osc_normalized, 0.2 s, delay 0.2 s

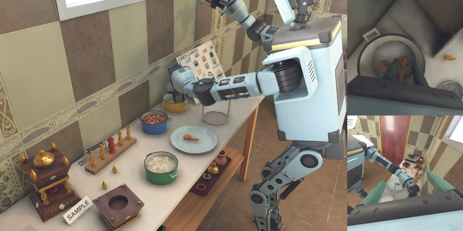R 529 -108 546, -21 94 -27, 87 31 40, 110. L 621 55 51, 7 -31 -95, -89 -45 9, 38. Base. Camera -143 1324 846, 46 -72 -52, -84 -54 0

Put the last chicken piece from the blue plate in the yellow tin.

[0.000, 0.000, 0.000, 0.000, 0.000, 0.000, -1.00, -0.068, 0.085, 0.222, 0.032, 0.017, 0.141, 0.31, 0.000, 0.000, 0.000]
